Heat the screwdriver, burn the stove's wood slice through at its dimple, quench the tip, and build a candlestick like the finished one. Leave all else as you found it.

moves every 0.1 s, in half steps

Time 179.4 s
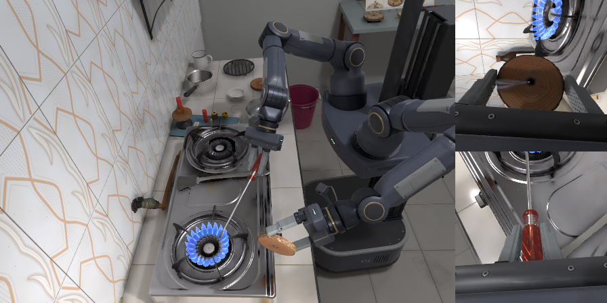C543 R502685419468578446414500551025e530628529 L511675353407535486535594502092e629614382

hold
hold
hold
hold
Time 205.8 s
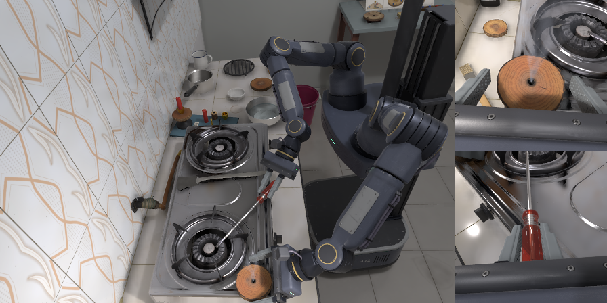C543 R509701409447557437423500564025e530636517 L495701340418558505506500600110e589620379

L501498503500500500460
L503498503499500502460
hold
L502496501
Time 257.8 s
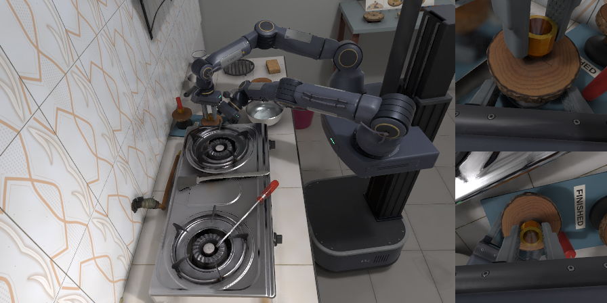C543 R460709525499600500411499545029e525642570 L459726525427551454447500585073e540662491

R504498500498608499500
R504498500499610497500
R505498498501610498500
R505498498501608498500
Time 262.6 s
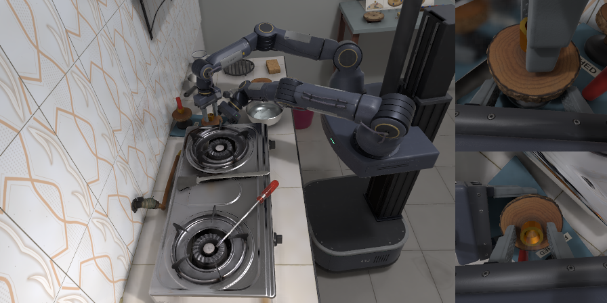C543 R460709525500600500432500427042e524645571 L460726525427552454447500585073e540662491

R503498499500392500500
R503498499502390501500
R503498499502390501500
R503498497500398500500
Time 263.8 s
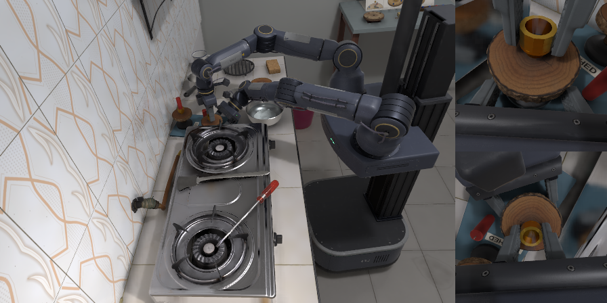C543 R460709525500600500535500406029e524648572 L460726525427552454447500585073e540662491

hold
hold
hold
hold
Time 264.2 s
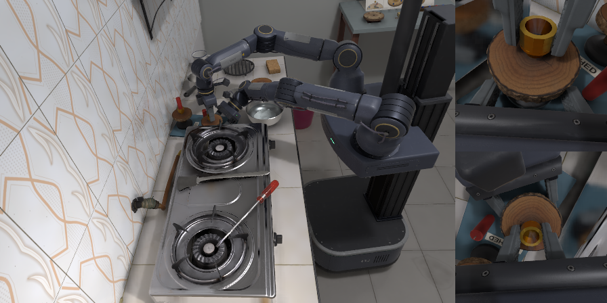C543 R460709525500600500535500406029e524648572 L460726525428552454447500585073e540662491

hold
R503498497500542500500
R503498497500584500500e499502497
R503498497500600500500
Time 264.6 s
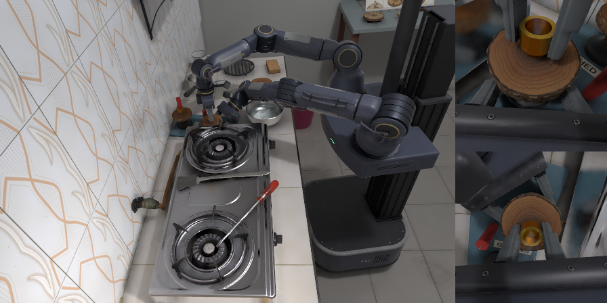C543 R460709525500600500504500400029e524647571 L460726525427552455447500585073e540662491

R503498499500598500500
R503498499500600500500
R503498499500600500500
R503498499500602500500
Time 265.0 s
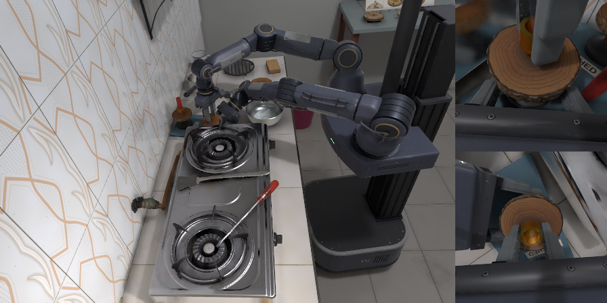C543 R460709525500600500435500424029e524646571 L460726525427552454447500585073e540662491

R503498499500600500500
R503498499500598500500
R504498500500600500500
R504498500500600500500
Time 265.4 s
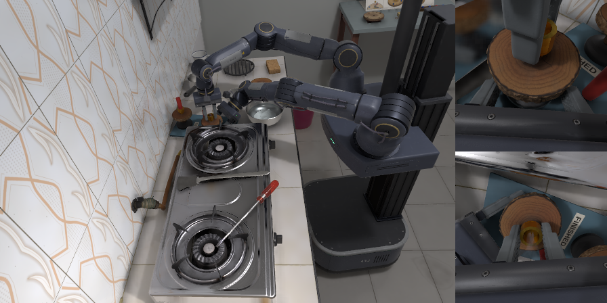C543 R460709525499600500401500489029e524644570 L460726525427552454447500585073e540662491

R504498500500600500500
R504498500500598500500
R504498500498602499500
R504498500498602499500e497502497
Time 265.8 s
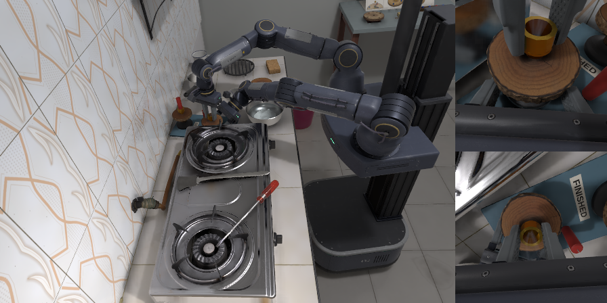C543 R460709525499600500420499560029e525642570 L460726525427552454447500585073e540662491

R505498498501600498500
R503498497501600498500
R505498498498602499500
R505498498498600499500 L501498498
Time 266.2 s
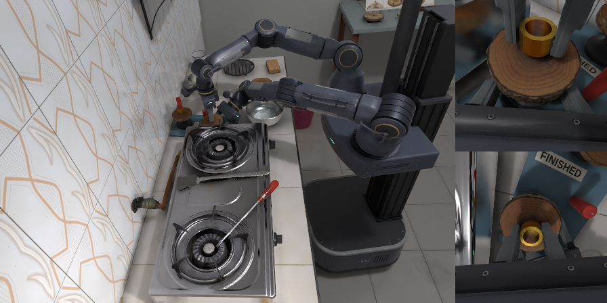C543 R460709525499600500484500599029e525640569 L460726525428552454447500585073e540662491

R505498498498598499500
R503498497498600499500
R503498497500600500500
R504498495500598500500
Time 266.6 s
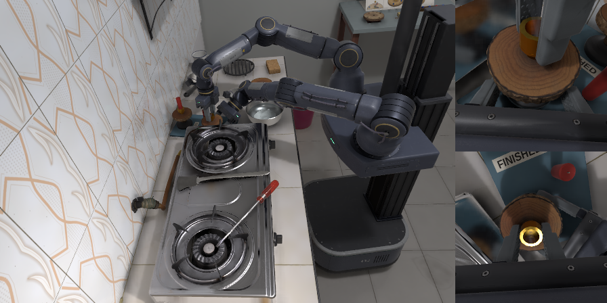C543 R460709525499600500556500583029e525638568 L460726525428552455447500585073e539662491

R503498497498596499500
R503498497498584499500
R504498495500568500500
R504498495500562500500
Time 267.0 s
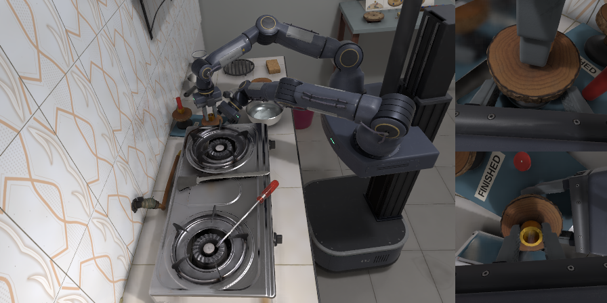C543 R460709525500600500594500535029e526636567 L460726525427552455447500585073e539662491

R504498495500562500500
R504498495500560500500
R504498495500562500500
R502498496500562500500
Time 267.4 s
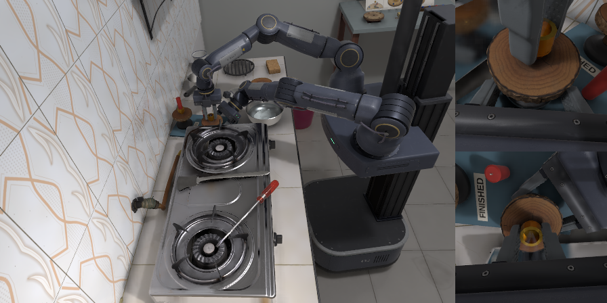C543 R460709525500600500600500491029e526635566 L460726525427552456448500585073e539661490

R502498494500560500500
R502498494499540502500
R503498497
hold
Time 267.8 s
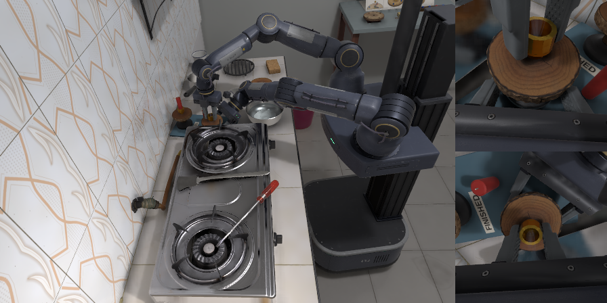C543 R460709525499600500594501465029e526634565 L460726525427552456448500586073e539661490

hold
R503498499500520500500
R503498499500538500500
R504498500500546500500
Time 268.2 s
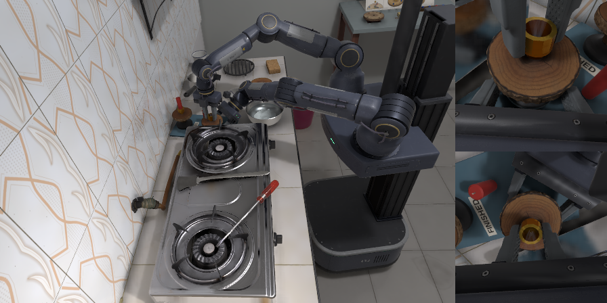C543 R460709525499600500588501453029e526633565 L460726525427552456448500586073e539661490

R504498500500542500500
R504498500499528497500
hold
hold
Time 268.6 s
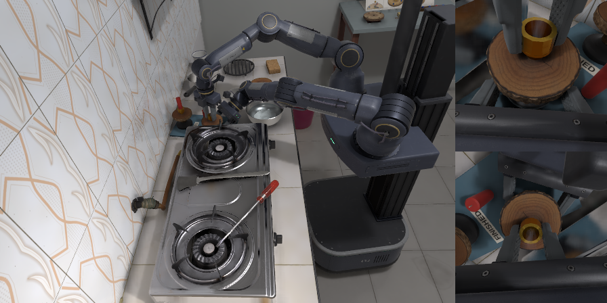C543 R460709525499600500578500438029e526633564 L460726525427552456449500586073e539661490

R504498500500504500513 L500498496502494501533
hold
hold
L500498496499496502500
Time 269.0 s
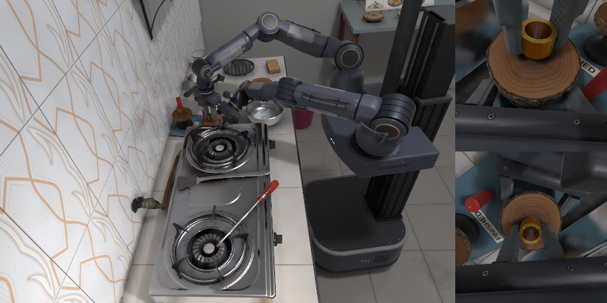C543 R460709525499600500578500437033e527632564 L459726525427552456448500585086e539661490

hold
hold
R503496499 L504496500
R503480499 L510482502
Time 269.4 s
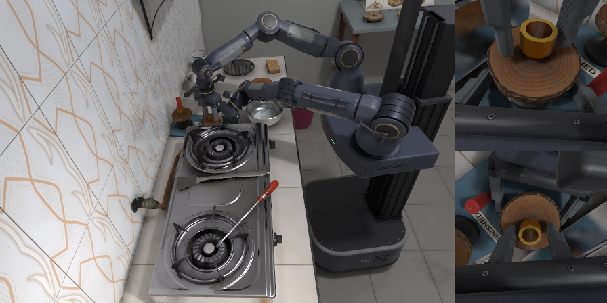C543 R460709525500600500577500437042e527632564 L459725525427551455447500585106e540662491

R503460499500498500500 L515462506
R503448497500488500500 L527444514
R503450497500478500500 L537434520
R501466498500470500500 L546422526
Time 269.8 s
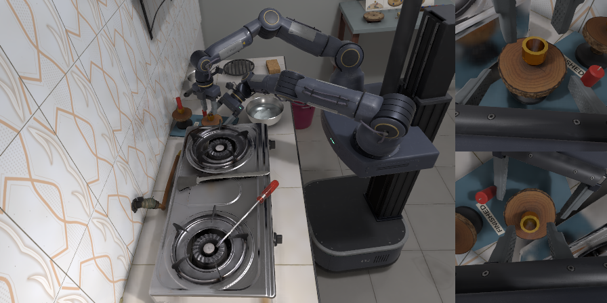C543 R461700525500600499582500443042e528629564 L465715528427551455447500585106e540653490

R501486498500466500500 L554416527
R503496499502464501500 L558416518501504498500
R503498499502464501500 L558420501501508498500
R503498497500464500500 L554434469501516498500
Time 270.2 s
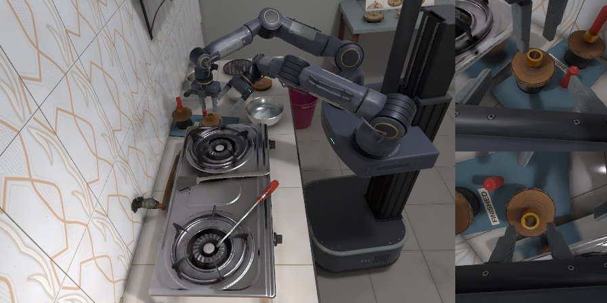C543 R461698525500600500595500467042e528629564 L477697532426552457450500587106e542638487

R503498499500464500500 L550448439501524498500
R501498498500466500500 L545464419499528497500
R501498498500464500500 L545470410499530497500
R503500499500464500500 L542474411502530496500
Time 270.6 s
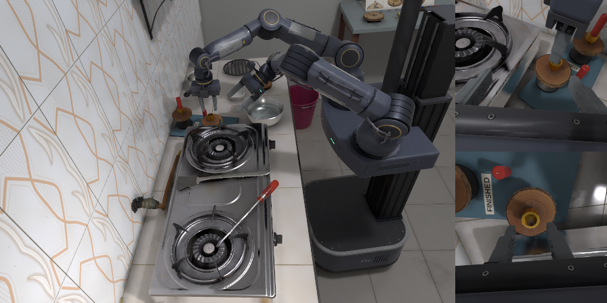C543 R460698525500600500600500495042e528630565 L487688517419553474469501595106e542619464

R503500499500464500500 L542476411502530496500
R503498499500464500500 L545474410500532496500e539446373
R503496499502464501500 L545474410500532496500
R502498501502464501500 L545474410502530496500
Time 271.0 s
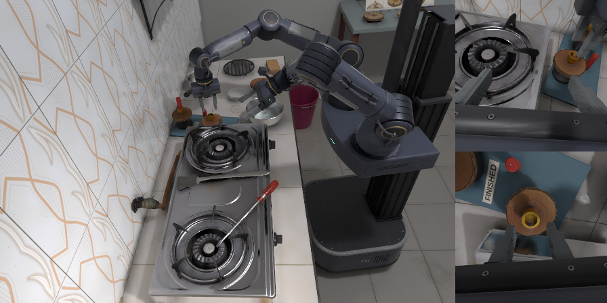C543 R461698525500600500598500522042e527631565 L496682498417555494493500600106e551606437

R502500501499466502500 L543474414502530496500
R501500503499464502500 L545474415499530497500
R503498503500464504500 L542476420499528497500
R504500506501466507500 L533480438501522498500
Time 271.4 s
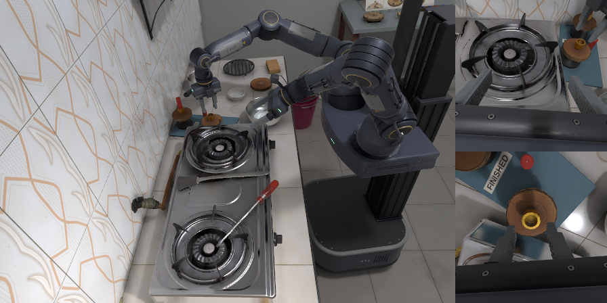C543 R461698525499600500588501548042e528631567 L505677479419557512515500599106e575595415

R502500510503466508491 L524486458501516498500
R502504512504466510500 L512494481
R501504513505468515500
R502504516504470517500
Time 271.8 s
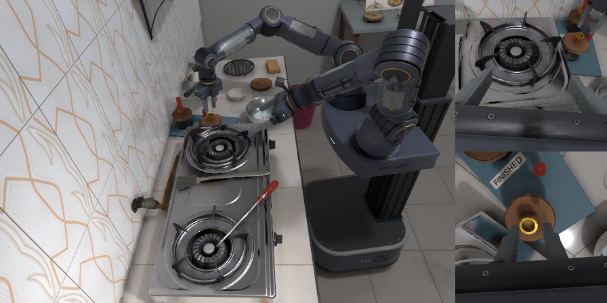C543 R461699528490599502573506568033e530629572 L508675474420557519522500597106e587592412

R503504519506470518500
R504504521507470520500
R504504521506470522500e521490542
R502504520504472521500e524492541
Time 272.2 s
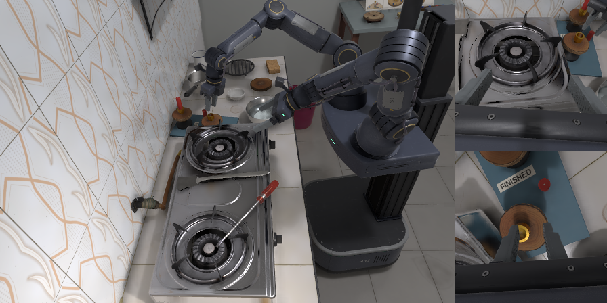C543 R461700532475597502553512584033e535626580 L508675474420557518522500597106e586592412

R501506522503474523500e526488537
R504504521503474523500
R504504521506472522500
R503504519506472522500
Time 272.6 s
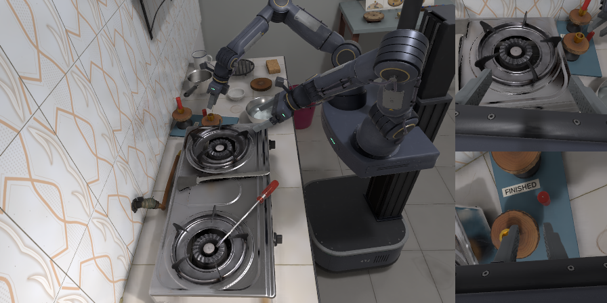C543 R461702537459591498532516593033e541623588 L508675474420557518522500598106e586592412

R503504519504472521500
R504504521503472523500
R505504519505472524500
R505502519506474522500
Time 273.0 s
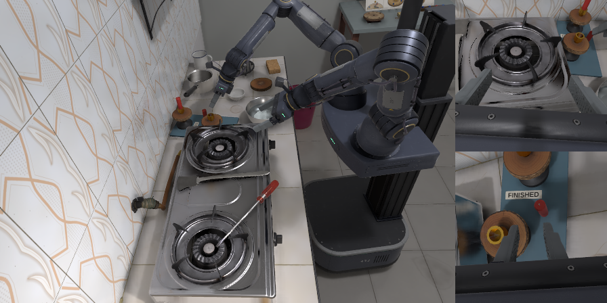C543 R462703541445583491509517598033e547621594 L508675474420557518522500598106e586592412

R505504519506472522500
R505504519503472523500
R506502518503474523500
R506502518506474522500e522516535
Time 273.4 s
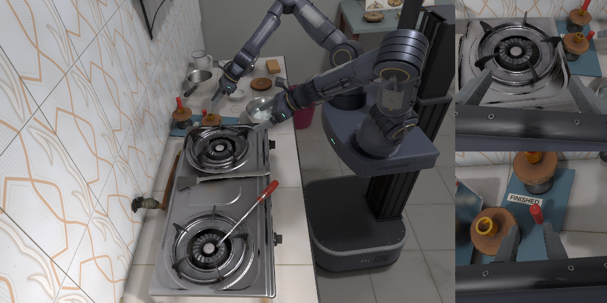C543 R462704545434573481486513598033e552621600 L508675474420557518522500598106e586592412

R506504518506472522500
R506504516504472521500
R506502516504472521500
R506502516504474521500
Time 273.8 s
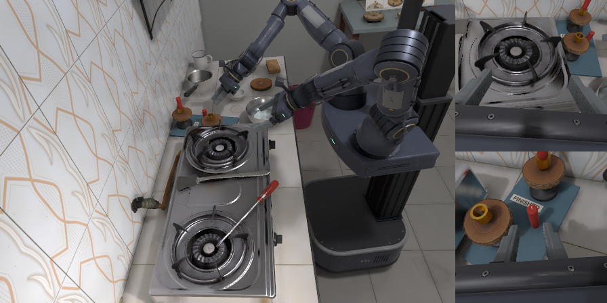C543 R463705549429563469464505593033e557627609 L508675474420557518522500598106e586592412

R506502511504480517500
R506500507502490510500
hold
hold
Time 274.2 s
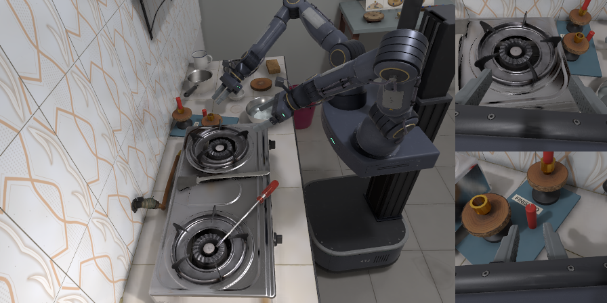C543 R464705551427558464455500589033e561632614 L508675474420557518522500598106e586592412

hold
hold
R500498500
hold
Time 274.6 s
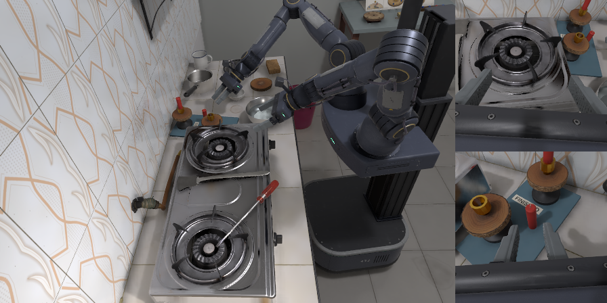C543 R464705551427558464455500589033e560632614 L508675474420557518522500598106e586592412

hold
R501498498
hold
hold
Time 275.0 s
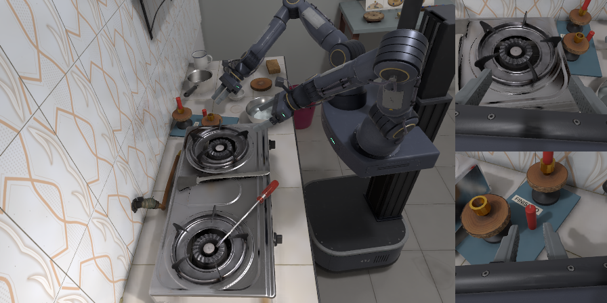C543 R464705551427558464455500589033e560632614 L508675474420557518522500598106e586592412

R488510493
R472522484499498502500
R459530478
R457530478500500500500
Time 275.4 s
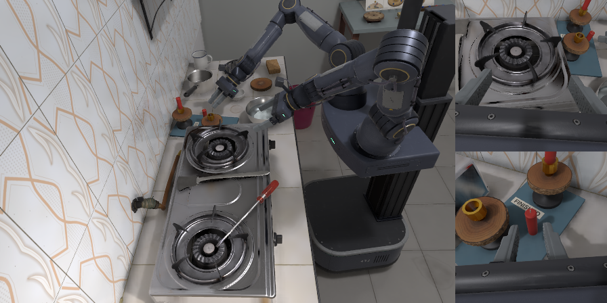C543 R458710548427557463455500589033e555638612 L508675474420557518522500598106e586592412

R463526480
R471520486
R478516486
R482512490
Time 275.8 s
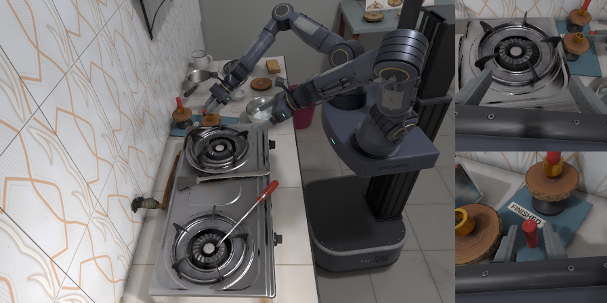C543 R451715544427557463455500589033e547643608 L508675474420557518522500598106e586592412

R492506494
R499500497
hold
R502498501500500500467
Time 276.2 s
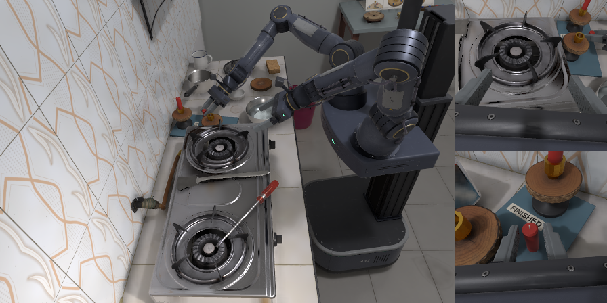C543 R449716544427557463455500589033e546644607 L508675474420557518522500598106e586592412

hold
R501498498
hold
hold
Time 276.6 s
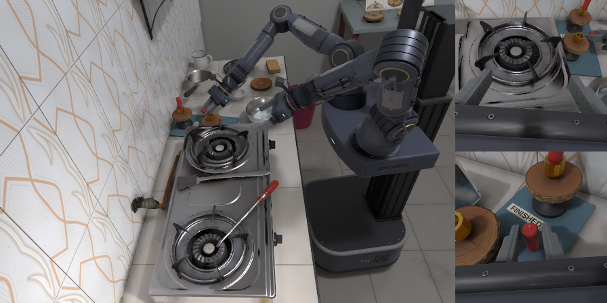C543 R449716544427557463455500589022e546643607 L508675474420557518522500598106e586592412

hold
hold
hold
R503480499
